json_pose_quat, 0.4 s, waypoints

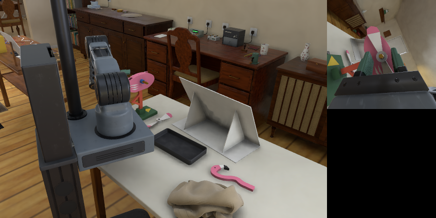R 271 451 1000, 89 -43 16, -21 -7 97, 46. Base. Camera -163 -895 1556, 38 79 -47, 90 -43 1
{"arm": {"position": [0.271, 0.451, 1.000], "rotation": [0.611, 0.573, 0.301, 0.456], "gripper": 0.046}, "base": [0.000, 0.000, 0.000]}

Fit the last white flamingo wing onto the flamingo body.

{"arm": {"position": [0.239, 0.454, 1.057], "rotation": [0.552, 0.615, 0.288, 0.484], "gripper": 0.058}}
